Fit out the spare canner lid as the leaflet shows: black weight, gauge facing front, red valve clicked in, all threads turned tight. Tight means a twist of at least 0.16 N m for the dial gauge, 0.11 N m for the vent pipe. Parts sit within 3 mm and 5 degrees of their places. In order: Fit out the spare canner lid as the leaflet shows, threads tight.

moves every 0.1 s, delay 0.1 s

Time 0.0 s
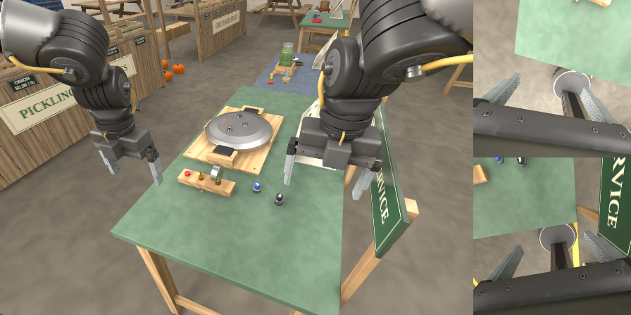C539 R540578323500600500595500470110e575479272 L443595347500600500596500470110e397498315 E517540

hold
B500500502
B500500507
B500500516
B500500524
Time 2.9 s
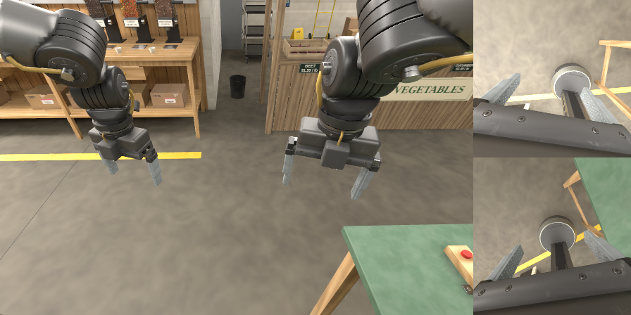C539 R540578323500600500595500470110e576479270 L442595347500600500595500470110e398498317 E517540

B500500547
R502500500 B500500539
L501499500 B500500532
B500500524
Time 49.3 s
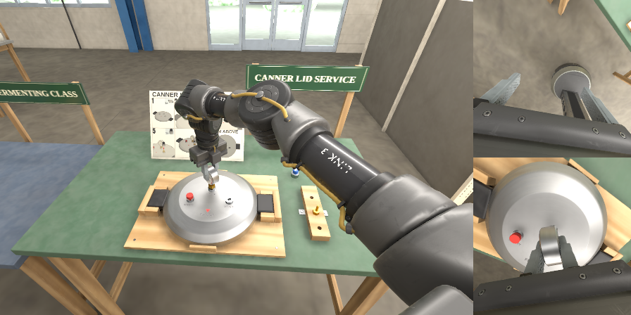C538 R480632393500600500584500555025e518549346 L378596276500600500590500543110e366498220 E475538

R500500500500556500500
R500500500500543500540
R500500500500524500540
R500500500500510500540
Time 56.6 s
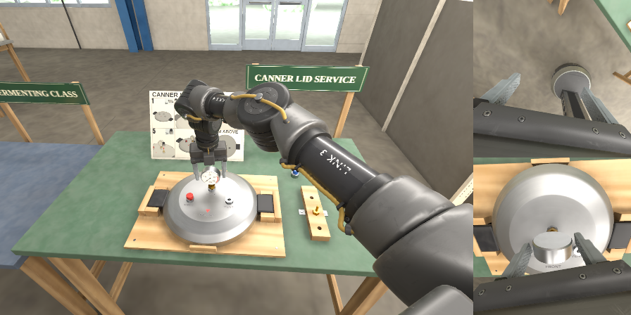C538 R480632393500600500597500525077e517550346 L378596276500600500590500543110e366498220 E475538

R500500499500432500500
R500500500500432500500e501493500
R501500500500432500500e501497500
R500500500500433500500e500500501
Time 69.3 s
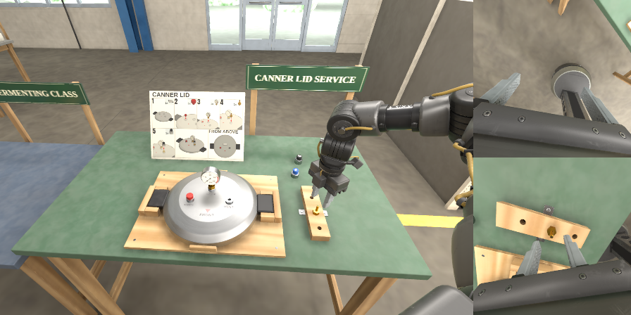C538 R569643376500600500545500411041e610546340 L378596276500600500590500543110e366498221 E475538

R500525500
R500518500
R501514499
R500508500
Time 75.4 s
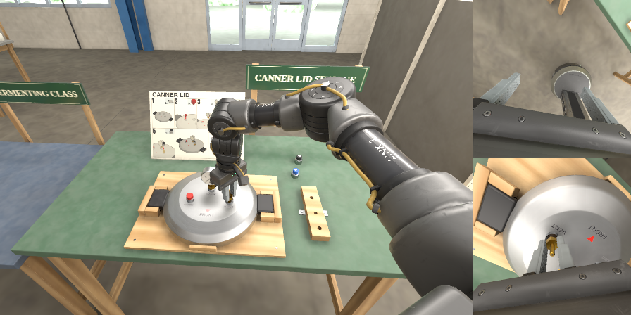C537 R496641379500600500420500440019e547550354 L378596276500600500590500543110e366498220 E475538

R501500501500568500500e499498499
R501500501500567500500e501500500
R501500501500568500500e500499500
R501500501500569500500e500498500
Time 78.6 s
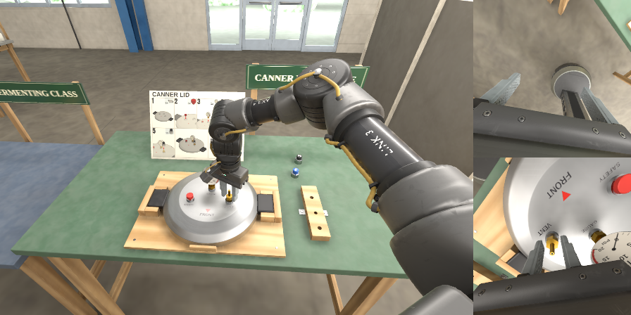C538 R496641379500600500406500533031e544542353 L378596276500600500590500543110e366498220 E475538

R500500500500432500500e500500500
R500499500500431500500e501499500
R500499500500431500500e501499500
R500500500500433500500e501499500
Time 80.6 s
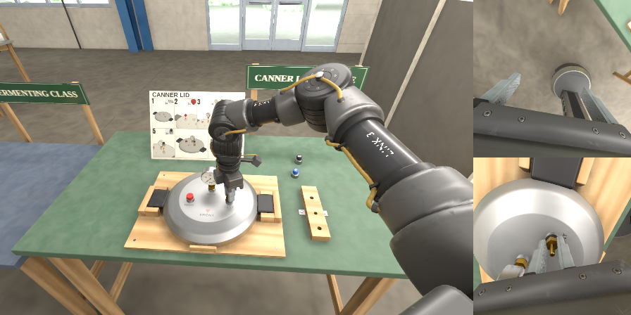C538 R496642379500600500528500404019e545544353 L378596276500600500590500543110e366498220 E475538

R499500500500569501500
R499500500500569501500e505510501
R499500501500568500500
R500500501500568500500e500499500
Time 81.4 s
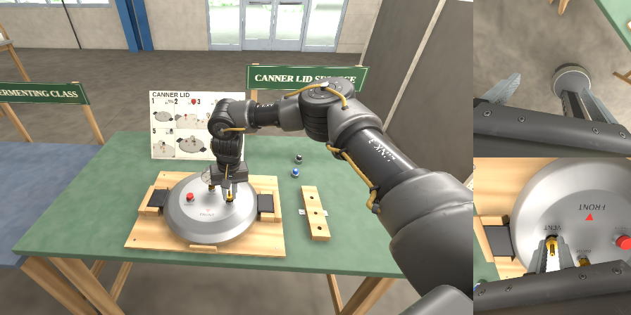C538 R496642379500600500400500493019e547551354 L378596276500600500590500543110e366499221 E475538

R501500502500569500500e501501500
R501500502500569500500e502501501
R501500501500568500500e501500500
R502500501500568500500e499498500
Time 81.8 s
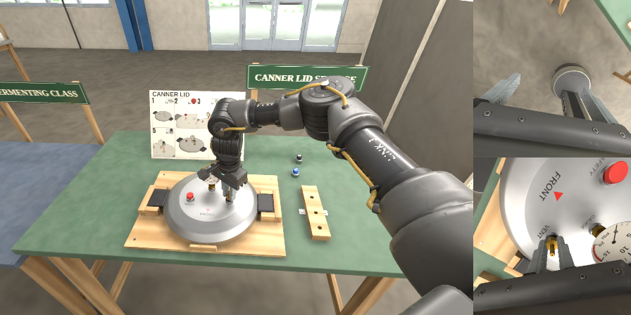C537 R496642379500600500433500574019e547550355 L378596276500600500590500543110e366498220 E475538

R502500501500568499500e499499500 Le499501500
R502500501500568499500e499498500
R502500500500568500500e500502500
R502500500500568500500e500500500 Le501499499
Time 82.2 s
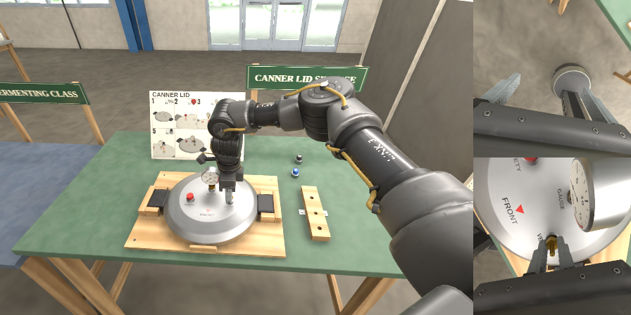C538 R496642379500600500516500599019e547550354 L378596276500600500590500543110e366498221 E475538

R502500500500568500500e501500500
R502500499500568500500e501500500
R501500499500560500500 Le501499499
R501500499499550500512
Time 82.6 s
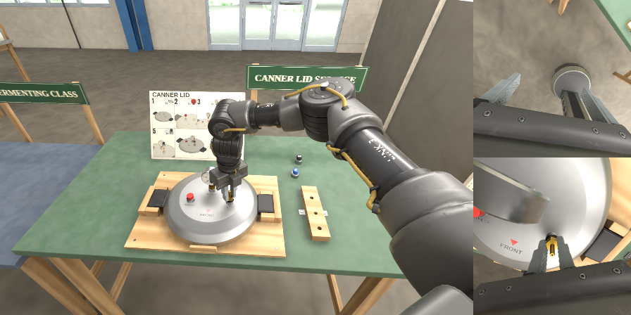C538 R496643379500600500587500550019e547551354 L378597276500600500590500543110e366499220 E475538

R501500499499530500500
R501500499500513500500
hold
R500500500500500500500
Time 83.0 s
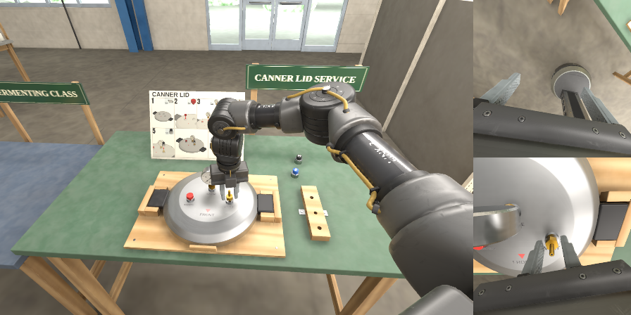C538 R496642379500600500599500516031e547552355 L378596276500600500590500543110e366498220 E475538

R500500500
hold
hold
R500499500500475500500e497492499
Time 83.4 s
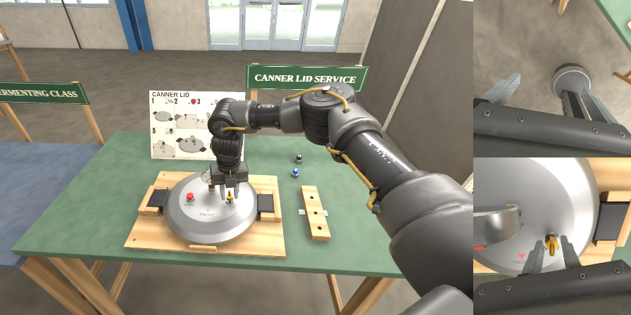C538 R496642379500600500599500516031e547552354 L378596276500600500590500543110e366498220 E475538

R500499500500450500500
R500499500500434500500
R500500499500432500500e497487499
R500500500500432500500
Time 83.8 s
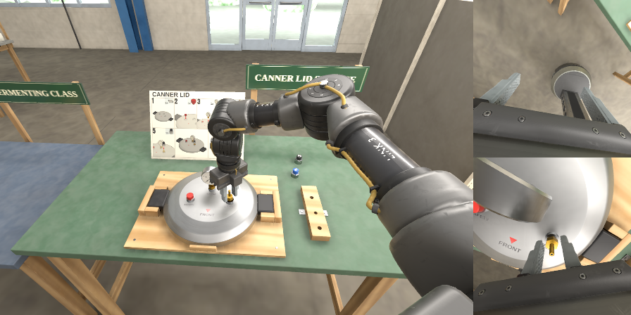C538 R496642379500600500571500571031e546549354 L378596276500600500590500543110e366498220 E475538

R500500500500432500500e494484498
R500500500500433500500
R500499500500432500500e496489498
R500500500500432500500e498496499
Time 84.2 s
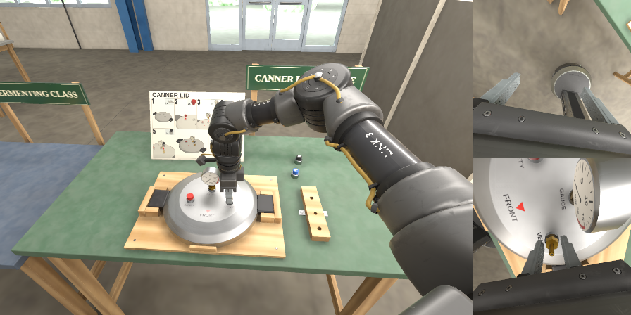C538 R496642379500600500489500599031e544544354 L378596276500600500590500543110e366498221 E475538

R500500499500432500500e500500500
R500499500500432500500e501499500
R501500500500432500500e501500500
R500500500500432500500e501499500
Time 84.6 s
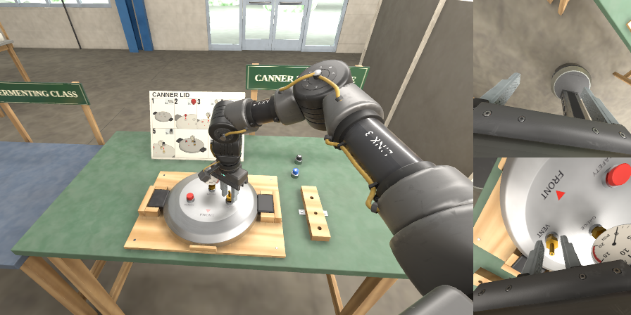C538 R496642379500600500415500553031e544543353 L378596276500600500590500543110e366498220 E475538

R500500500500432500500e500499500
R500500500500432500500e501499500
R500500500500432500500e501500500
R500499500500432500500e501500500
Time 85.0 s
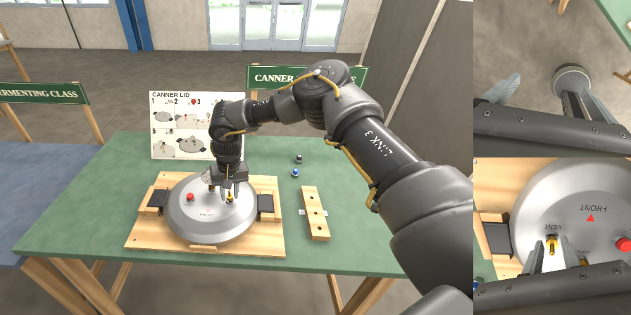C538 R496642379500600500405500467031e543542353 L378596276500600500590500543110e366498221 E475538

R500499500500432500500e500500500
R500500500500432500500e500500500
R500500500500432500500e500499500
R500500500500431500500e500500500
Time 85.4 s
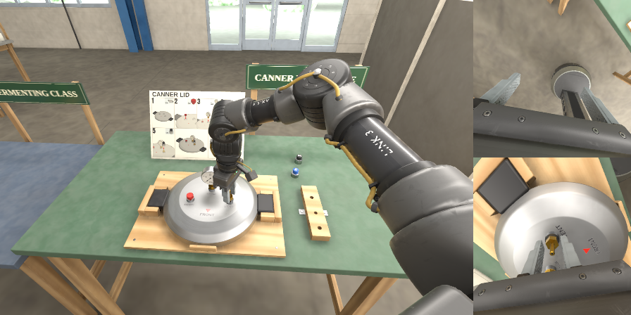C538 R496642379500600500467500406031e544542353 L378596276500600500590500543110e366498220 E475538

R500500500500433500500e500499500
R500500500500440500500e500500500
R501500500500451500469
R501500499500469500500
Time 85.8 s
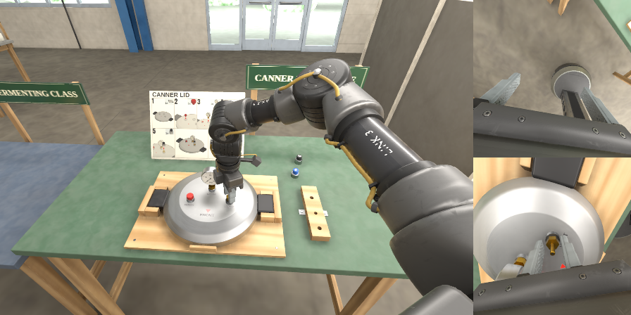C538 R496642379500600500554500416031e543542353 L378596276500600500590500543110e366498220 E475538

hold
hold
R500500500499505500500
R500500500499525500500
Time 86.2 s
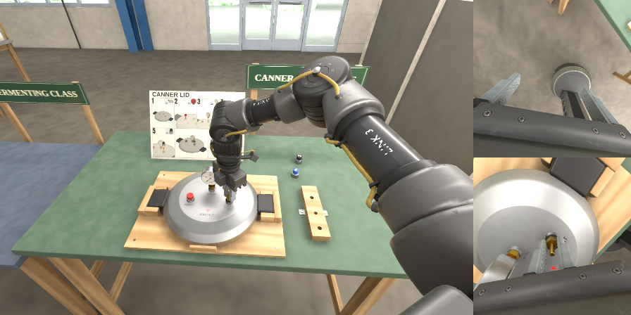C538 R496642379500600500563500423019e543541353 L378596276500600500590500543110e366498220 E475538

R500500500500549500500
R500500500500564500500
R500500500500567500500
R500500500500568500500
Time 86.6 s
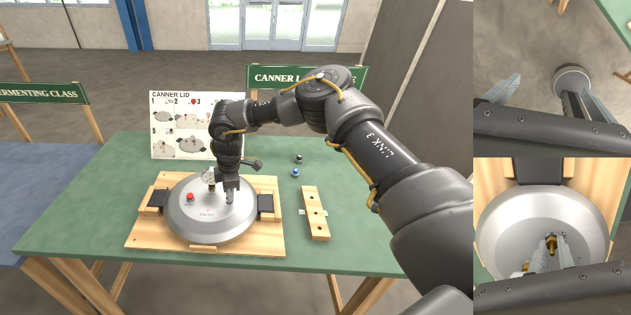C538 R496642379500600500506500400019e545545354 L378596276500600500590500543110e366498220 E475538

R500500500500568500500
R500500500500568500500e503506501
R500500501500568500500
R500500501500568500500e500500500
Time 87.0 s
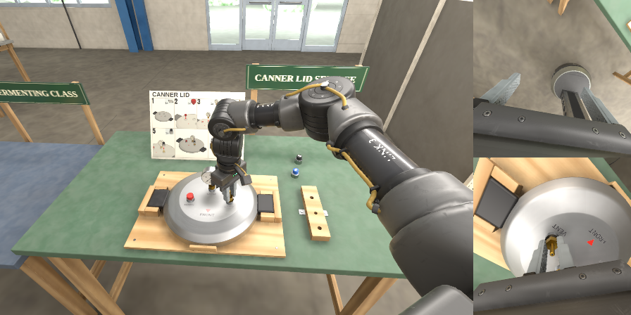C537 R496642379500600500419500442019e547550354 L378596276500600500590500543110e366498221 E475538

R500500501500568500500e500499500
R500500501500568500500
R500500501500568500500e500498500
R500500501500568500500e498497499
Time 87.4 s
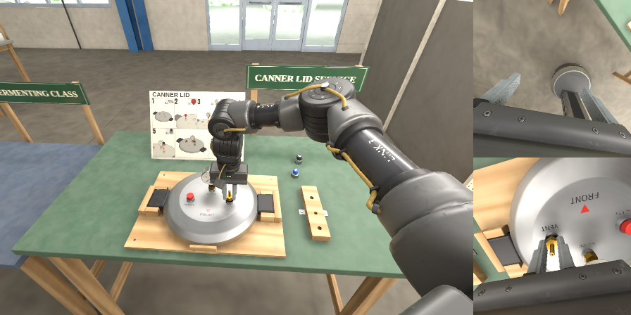C537 R496642379500600500401500516019e547551355 L378596276500600500590500543110e366498221 E475538

R500500501500568500500e498496499
R501500501500568500500e501499500
R501500501500568500500
R501500501500568499500e500500501
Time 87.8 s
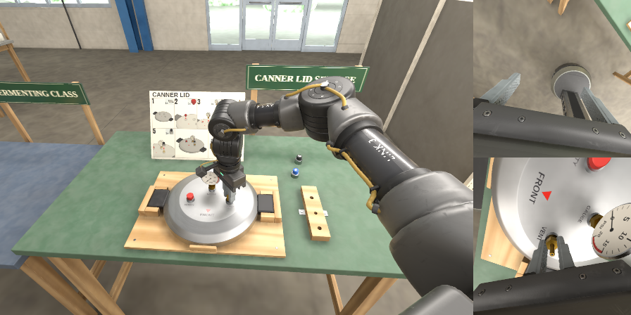C538 R496642379500600500451500587019e547550354 L378596276500600500590500543110e366498221 E475538

R501500500500568500500e500499500
R501500500500568500500e499498500 Le500501499
R501500500500568500500e499498499
R501500500500568500500
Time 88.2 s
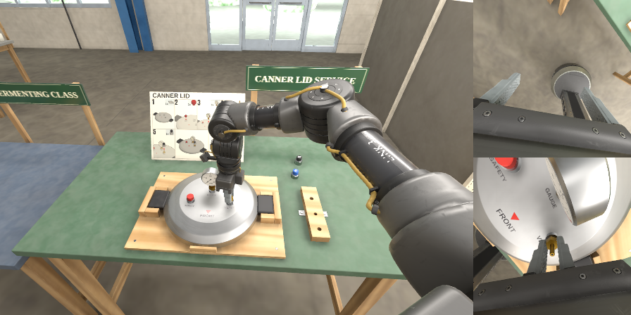C537 R496643379500600500538500593019e547551354 L378596276500600500590500543110e366498221 E475538

R501500500499567500500e500500500
R501500500499560500500
R501500500500549500512e501502500
R501500500500530500500
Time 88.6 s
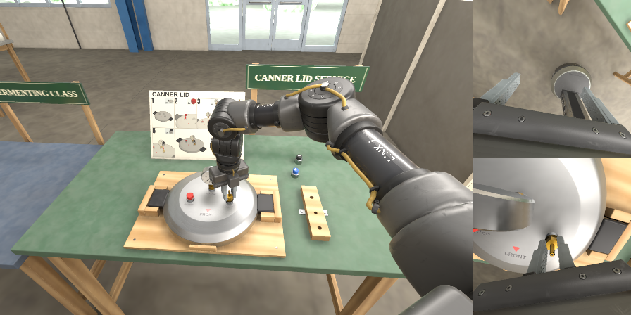C538 R496642380500600500594500534019e547550354 L378595276500600500590500543110e366498220 E475538

R501500499500514500500
R500500499
R500500499500496500500
R499500500500474500500
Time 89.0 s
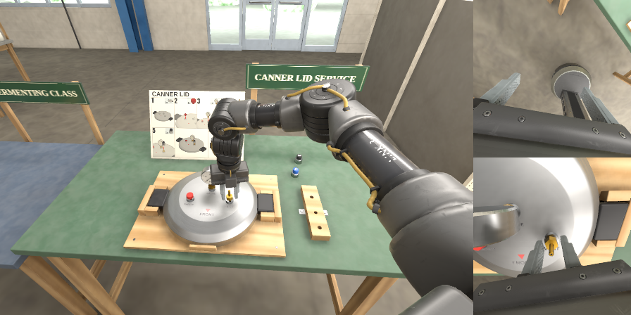C538 R496642379500600500599500516031e547551354 L378595276500600500590500543110e366498220 E475538

R499499500500451500500
R500499500500436500500e493485498
R501499500500433500500
R500500500500432500500
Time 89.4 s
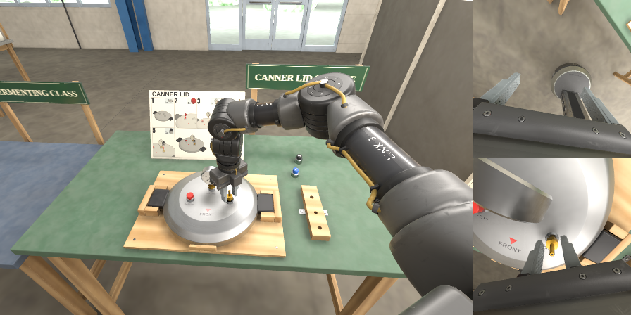C538 R496642379500600500571500571031e546549354 L378595276500600500590500543110e366498220 E475538

R500500499500432500500
R500500500500432500500
R500499500500432500500
R500500500500432500500e497495499
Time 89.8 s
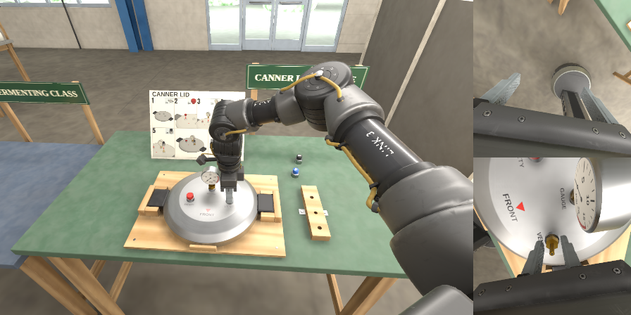C538 R496642379500600500477500597031e544542353 L378595276500600500590500543110e366498220 E475538

R500499500500432500500e499500500
R500500500500433500500e502503501
R500500500500432500500e500500500
R500500500500432500500e500500500
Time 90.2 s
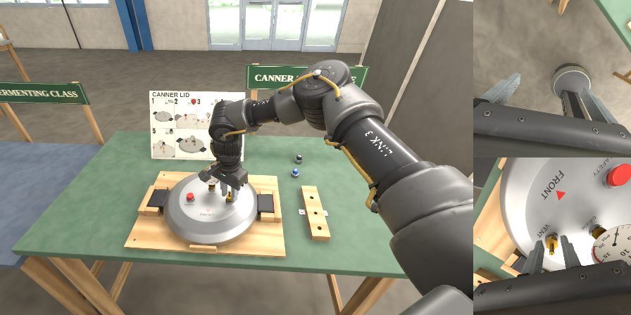C538 R496642379500600500416500554031e544543353 L378596276500600500590500543110e366499220 E475538

R500500500500431500500e501500500
R500499500500432500500e501499500
R501500500500432500500e501500500
R500500500500432500500e500500500
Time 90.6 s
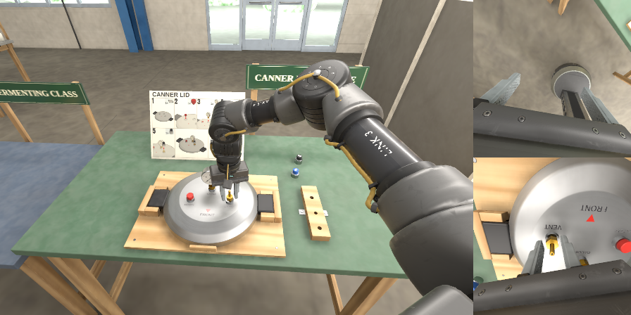C538 R496642379500600500406500467031e544543353 L378596276500600500590500543110e366498220 E475538

R500500500500432500500e501499500
R500500500500432500500e500499500
R500500500500432500500e501499500
R500500500500431500500e501499500
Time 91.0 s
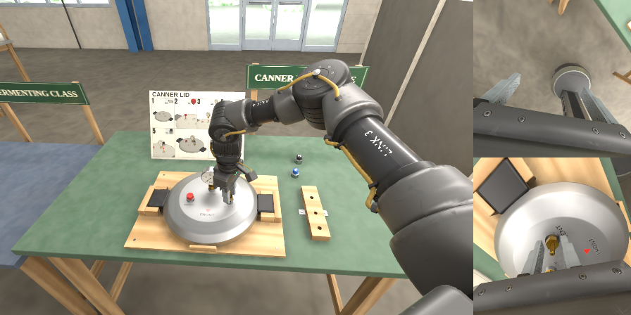C538 R496642379500600500467500406031e543543353 L378596276500600500590500543110e366498220 E475538

R500500500500434500500e501500500
R500499500500441500500e501499500
R500500500499451500469e503504501
R500500500499469500500
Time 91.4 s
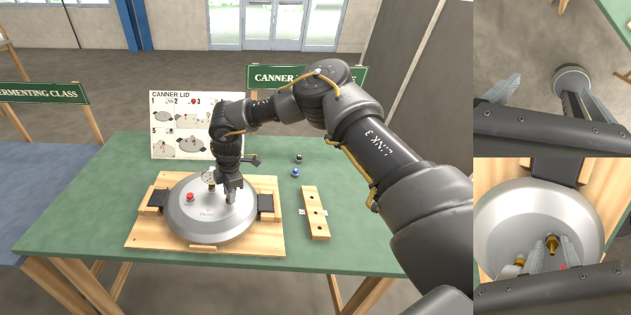C538 R496642379500600500547500412031e544542353 L378596276500600500590500543110e366498220 E475538

hold
R500500500
hold
hold
R500500500500525500500
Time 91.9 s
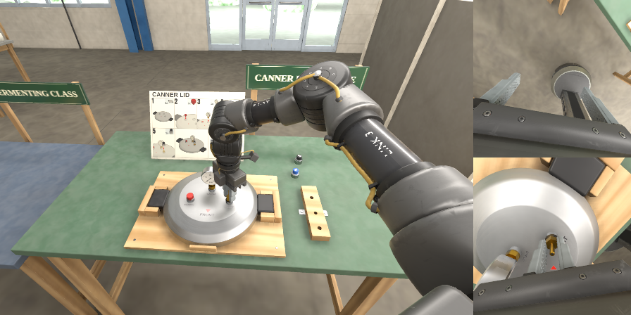C538 R496642379500600500563500423019e544543353 L378596276500600500590500543110e366498220 E475538

R500500500500550500500
R500500500500566500500
R500500500500568500500
R500500500500568500500
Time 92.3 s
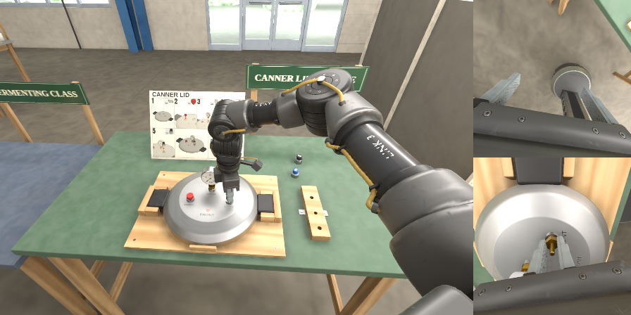C538 R496642379500600500506500400019e545547354 L378596276500600500590500543110e366498220 E475538

R500500500500568500500e502507500
R500500500500568500500
R500500500500568500500e501501500
R500500500500568500500e500497500
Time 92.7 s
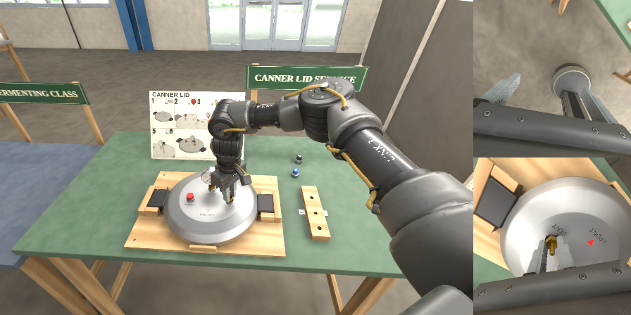C537 R496642379500600500426500433019e547551354 L378596276500600500590500543110e366498220 E475538

R500500500500568500500
R500500500500568500500e500497500
R500500500500568500500
R500500500500567499500e499498501
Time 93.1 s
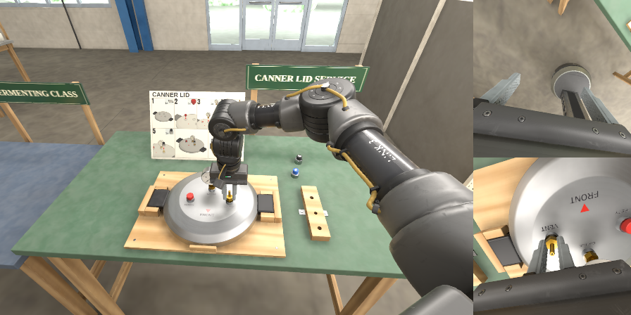C538 R496642379500600500401500517019e547551354 L378596276500600500590500543110e366498220 E475538

R500500500500568500500e500501500
R500500500500568500500e500500500
R500500500500568500500e500500500
R500500500500568500500e498498499
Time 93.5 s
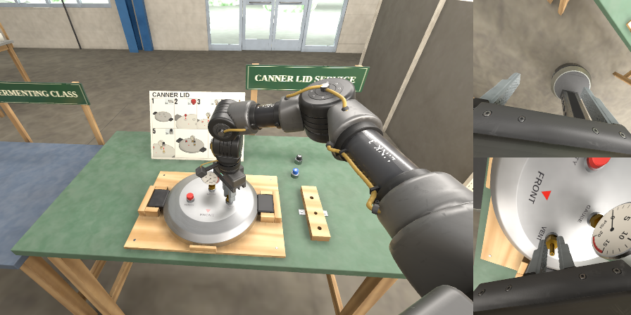C537 R496642379500600500451500587019e547550354 L378596276500600500590500543110e366498221 E475538

R500500500500568500500e499498500
R500500500500568500500e499499500
R500500500500568500500e501502501
R500500500500568500500e501500501
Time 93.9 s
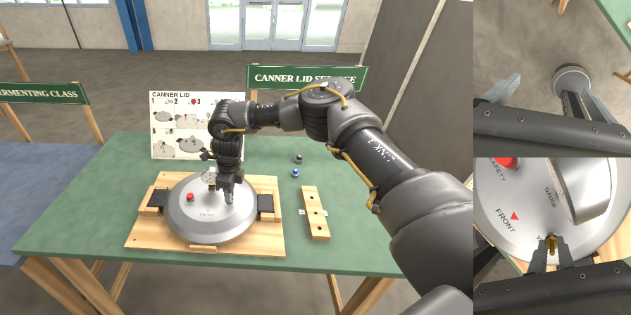C538 R496642379500600500548500588019e547550354 L378596276500600500590500543110e366498220 E475538

R500500500500567500500
R500500500500560500500e501505501
R500500500500550500512
R500500500500531500500
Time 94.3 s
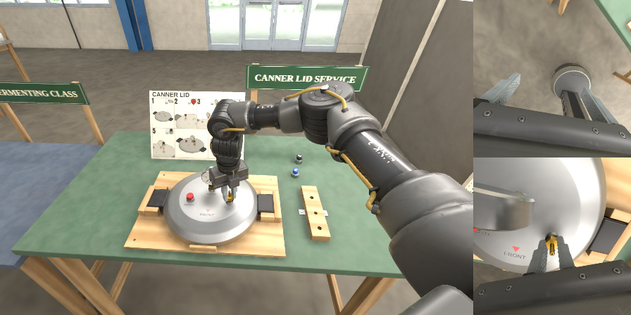C538 R496643379500600500594500535019e547552354 L378596276500600500590500543110e366498220 E475538

hold
hold
R501500500500496500500
R501500500500475500500
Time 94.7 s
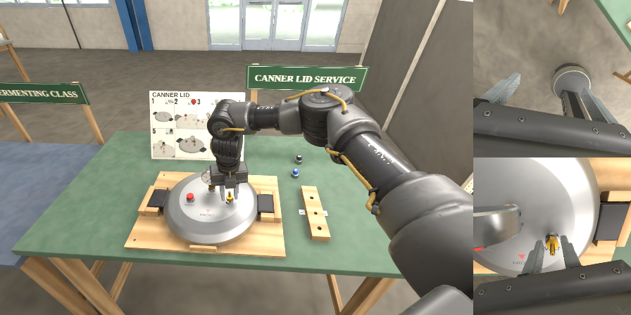C538 R496643379500600500599500516031e547553354 L378596276500600500590500543110e366498221 E475538

R500500500500451500500
R500500500500436500500e497487499
R500499500500433500500
R500499499500432500500e494482498
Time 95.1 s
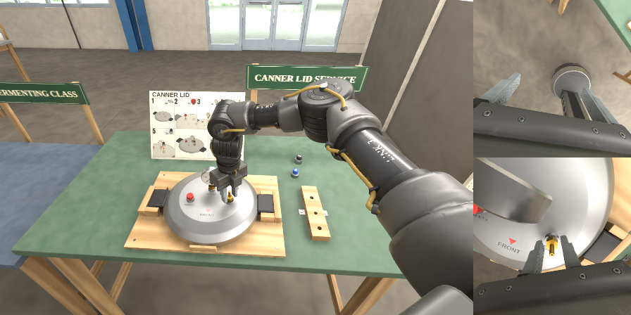C538 R496642379500600500571500571031e546550354 L378596276500600500590500543110e366498220 E475538

R499499499500432500500
R500500500500432500500
R501501500500432500500
R500499500500432500500e498494499
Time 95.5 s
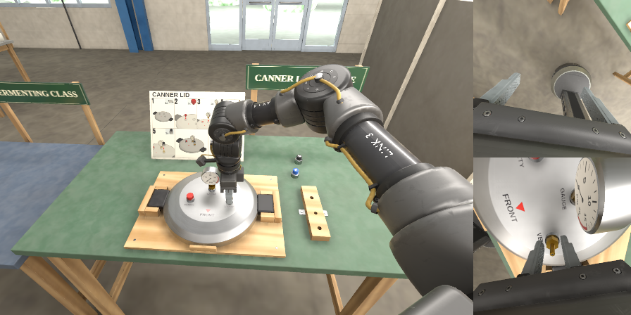C538 R496643379500600500478500597031e544544354 L378596276500600500590500543110e366498221 E475538

R500499500500432500500e500499500
R500500500500433500500e499501500
R501500500500432500500e500500500
R500500500500432500500e500500500
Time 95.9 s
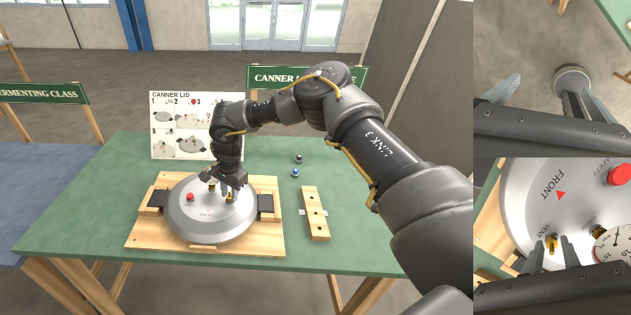C538 R496643379500600500415500553031e544543353 L378596276500600500590500543110e366498220 E475538

R500499500500432500500e500500500
R500500500500433500500
R500500500500432500500e500500500
R500500500500432500500e500500500
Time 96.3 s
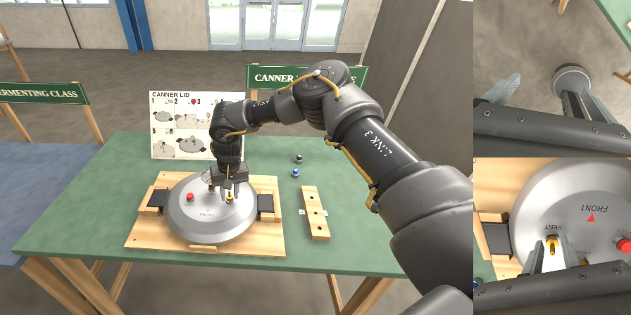C538 R496643379500600500406500467031e544543353 L378596276500600500590500543110e366498220 E475538

R500500500500432500500e501501500
R500500500500432500500e500500500
R500499500500432500500e501500500
R500499500500432500500e503502501
